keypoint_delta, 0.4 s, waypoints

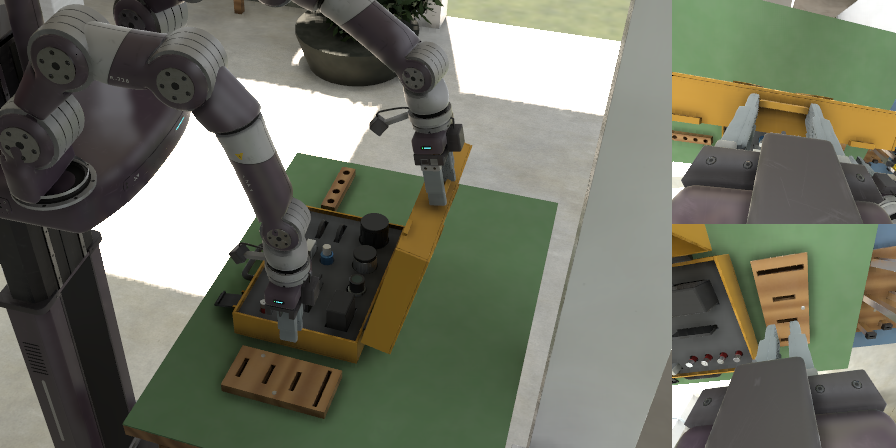R -76 1028 970, 0 100 0, -27 0 -96, 16. L 178 874 1153, 20 98 -6, -32 0 -95, 60. Base. Camera 1177, 0 64 77, 100 0 0

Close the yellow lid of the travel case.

R500500500500500500501500500 L466490512501501508495502489 B500500500
